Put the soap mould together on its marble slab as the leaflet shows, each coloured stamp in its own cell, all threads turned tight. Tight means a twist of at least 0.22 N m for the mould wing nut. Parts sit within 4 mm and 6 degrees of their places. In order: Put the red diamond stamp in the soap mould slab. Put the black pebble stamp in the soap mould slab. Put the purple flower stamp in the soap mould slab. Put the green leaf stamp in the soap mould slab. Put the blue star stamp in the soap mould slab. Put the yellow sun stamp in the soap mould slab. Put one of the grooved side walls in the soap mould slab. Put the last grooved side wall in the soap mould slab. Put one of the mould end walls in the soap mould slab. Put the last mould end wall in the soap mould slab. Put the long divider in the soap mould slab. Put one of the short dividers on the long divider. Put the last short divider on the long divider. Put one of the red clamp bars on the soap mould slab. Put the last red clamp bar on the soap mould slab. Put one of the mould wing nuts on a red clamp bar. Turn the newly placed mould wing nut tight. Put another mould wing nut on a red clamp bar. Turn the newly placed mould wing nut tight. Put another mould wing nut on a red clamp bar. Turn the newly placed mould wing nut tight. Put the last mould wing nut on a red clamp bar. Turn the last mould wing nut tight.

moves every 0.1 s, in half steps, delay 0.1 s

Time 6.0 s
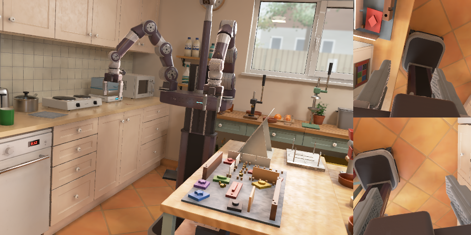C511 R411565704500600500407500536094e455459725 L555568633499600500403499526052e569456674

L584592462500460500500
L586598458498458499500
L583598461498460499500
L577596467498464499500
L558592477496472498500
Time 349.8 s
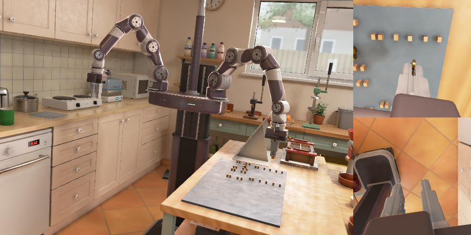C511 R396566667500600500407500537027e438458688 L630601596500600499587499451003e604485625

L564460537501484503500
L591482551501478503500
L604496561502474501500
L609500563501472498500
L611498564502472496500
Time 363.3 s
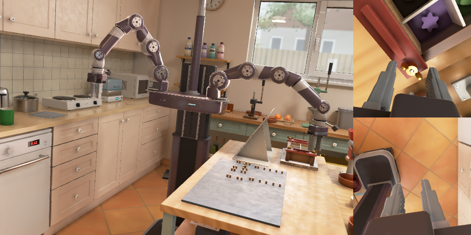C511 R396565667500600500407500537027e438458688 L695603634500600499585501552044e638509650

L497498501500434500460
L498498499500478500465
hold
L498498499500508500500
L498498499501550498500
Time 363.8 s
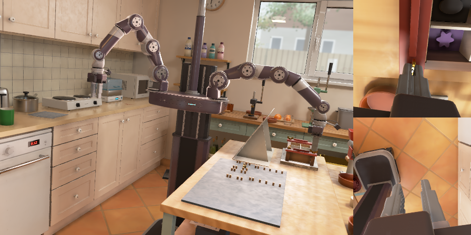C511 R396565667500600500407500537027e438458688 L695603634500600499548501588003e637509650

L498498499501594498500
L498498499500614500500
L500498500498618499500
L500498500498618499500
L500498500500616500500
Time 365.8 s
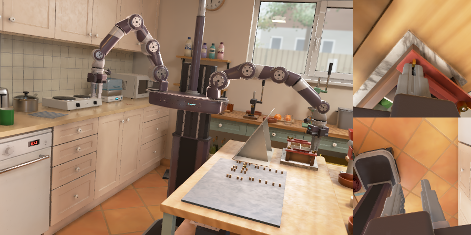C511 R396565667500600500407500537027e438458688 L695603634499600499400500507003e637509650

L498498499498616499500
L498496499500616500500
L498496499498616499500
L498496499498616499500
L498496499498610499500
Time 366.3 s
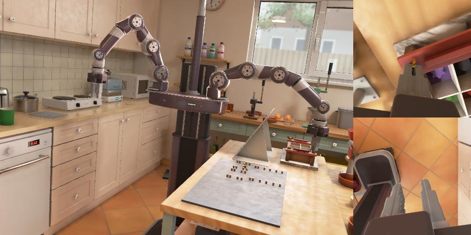C511 R396565667500600500407500537027e438458688 L695603634500600499462501592003e637509650

L498496499500568500500
L498496499500522500500
hold
L498496499498500499500
hold
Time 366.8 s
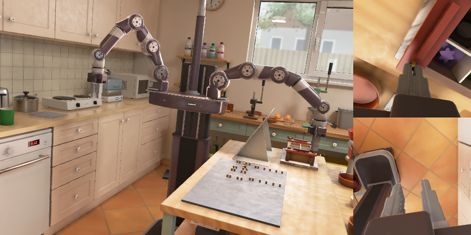C511 R396565667500600500407500537027e438458688 L695603634500600499503501600003e637509650

hold
L498496499500498500540
L498496499500498500540
L497498501500500500526
hold
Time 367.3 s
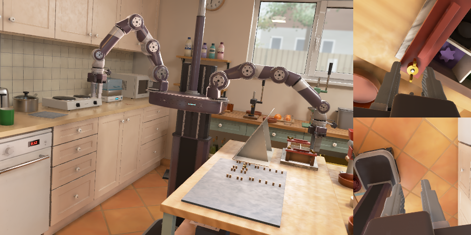C511 R396565667500600500407500537027e438458688 L695603633500600499503501600043e637509650

L499498502500492500500
L499498502500450500500
L499498502500406500500
L497498501500386500500
L497498501500384500500
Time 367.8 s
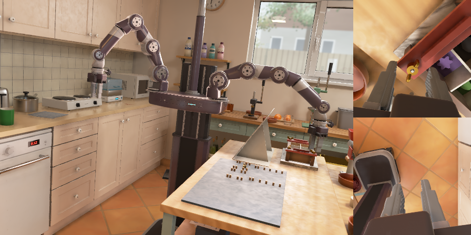C511 R396565667500600500407500537027e438458688 L695603634500600499456501590044e637509650

L497498501500384500500
L497498501500384500500
L497498501500384500500
L499498502499384502500
L499498502499384502500
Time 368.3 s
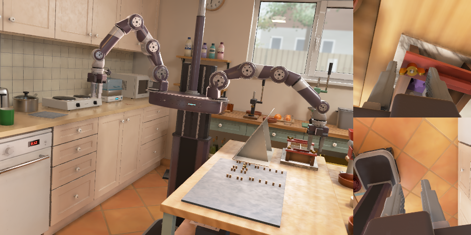C511 R396565667500600500407500537027e438458688 L695603634500600499400500500044e637509650

L497498501500384500500
L498498499500384500500
L498498499499384502500
L497498501499384502500
L499498502500384500500
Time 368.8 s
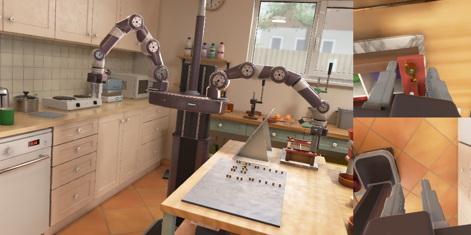C511 R396565667500600500407500537027e438458688 L695603633500600499456499410044e637509650

L499498502500384500500
L497498501499384502500
L497498501499382502500
L499498502500382500500
L499496502500384500500
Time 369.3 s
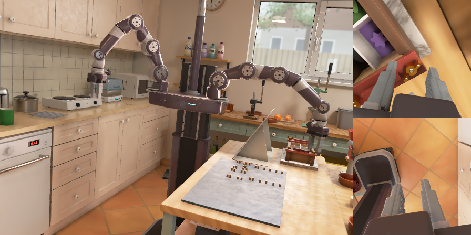C511 R396565667500600500407500537027e438458688 L695603634500600499552499415044e637509650

L497496501500384500500
L498498499500384500500
L500498500500384500500
L499498502500384500500
L499498502500384500500
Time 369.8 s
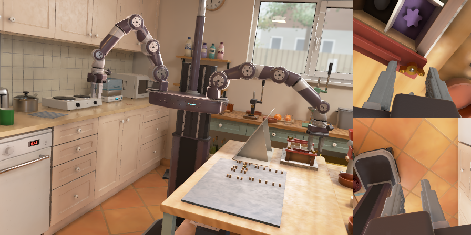C511 R396565667500600500407500537027e438458688 L695603634500600499598501521044e638509650

L497498501500384500500
L497498501500392500460
L498496499500434500460
L499498502500478500468
hold
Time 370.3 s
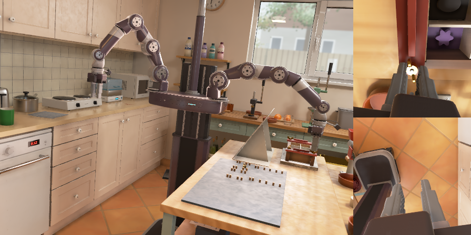C511 R396565667500600500407500537027e438458688 L695603634500600499549501587003e637509650

L497498501500508500500
L498498499501548498500
L498498499501590498500
L498498499498606499500
L497498501498610499500
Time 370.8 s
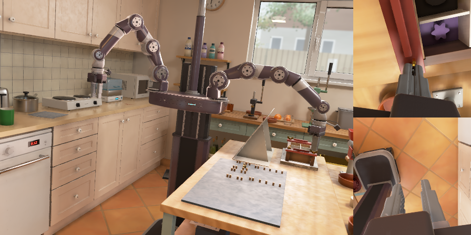C511 R396565667500600500407500537027e438458688 L695603634500600499582500557003e637509650

L499498502500612500500
L499498502500610500500
L500498500500610500500
L500498500500610500500
L500498500500610500500
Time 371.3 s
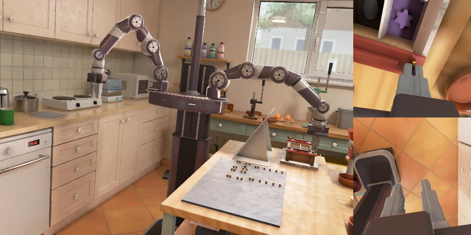C511 R396565667500600500407500537027e438458688 L695603634500600499590500456003e637509650

L500498500498612499500
L500498500498612499500
L500498500501610498500
L500498500501610498500
L500498500501612498500
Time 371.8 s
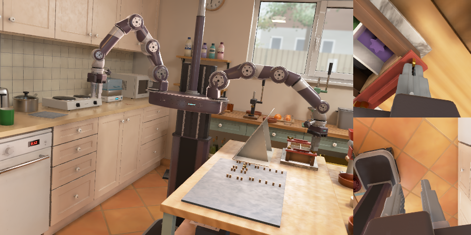C511 R396565667500600500407500537027e438458688 L694603634500600499506499400003e637509650

L500498500501612498500
L500498500499610497500
L500498500499610497500
L500496500499610497500
L500496500499610497500
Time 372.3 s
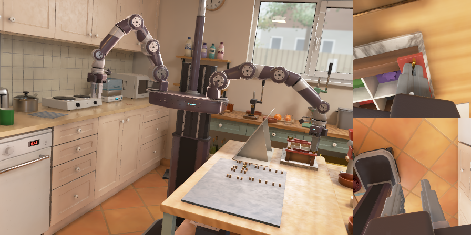C511 R396565667500600500407500537027e438458688 L694603634500600499422499438003e637509650

L500496500499608497500
L498496499498598499500
L498496499498584499500
L498496499498568499500
L498496499498554499500
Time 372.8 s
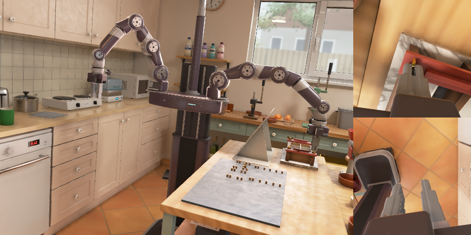C511 R396565667500600500407500537027e438458688 L695603634500600499406500533003e637509650

L498496499498532499500
L498496499500512500500
L498496499500504500500
hold
L498496499498502499510
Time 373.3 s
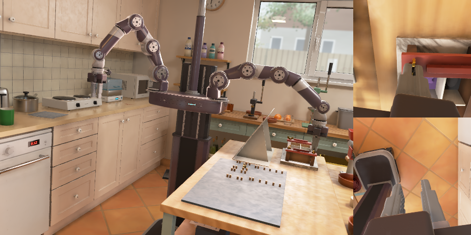C511 R396565667500600500407500537027e438458688 L695603634500600499414500550003e637509650

hold
hold
hold
hold
L496490500500496500500
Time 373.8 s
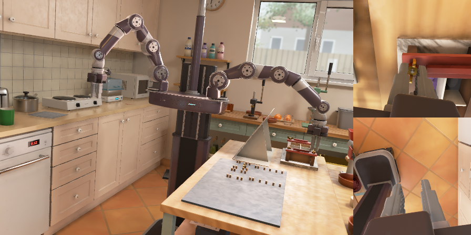C511 R396565667500600500407500537027e438458688 L695603634500600498414501551013e637509650

L489482494500486500504
L476480485501466498500
L463482476501448498500
L449488468500432500500
L442494464499422502500
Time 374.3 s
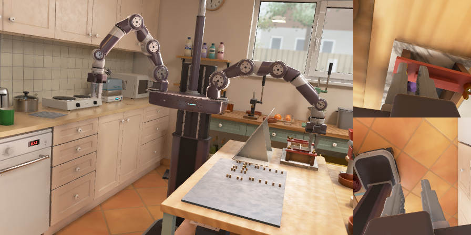C511 R396565667500600500407500537027e438458688 L687599628502600499401502515017e633500647

L439496465499418502500
L437498468499418502500
L434498471499418502500
L433498473499418502500
L432498475499418502500
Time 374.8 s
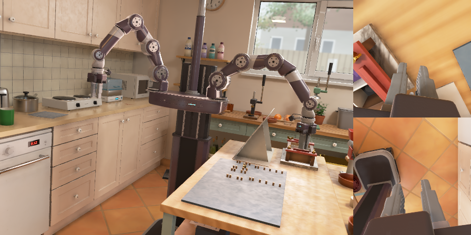C511 R396565667500600500407500537027e438458688 L670599619501600499420501440017e625492641

L429498475499418502500
L428498477498418504500
L427498479498418504500
L425498480499418502500
L422498481499418502500
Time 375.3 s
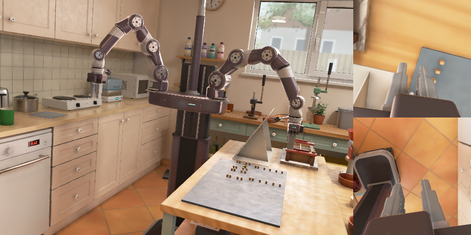C511 R396565667500600500407500537027e438458688 L651599612501600499486499401017e615485636

L420498484499418502500
L421498487499418502500
L420500489499418502500
L417500489499416502500
L417498489499416502500
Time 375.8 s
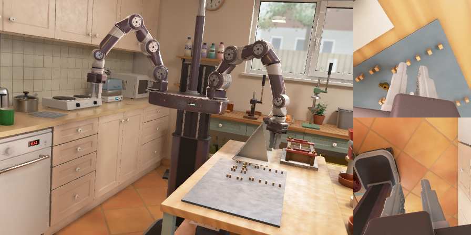C511 R396565667500600500407500537027e438458688 L628599608501600500560499420017e604480632

L414498490499418502500
L413500494499418502500
L412502498499420502500
L419512502499430502500
L432524504499442502500
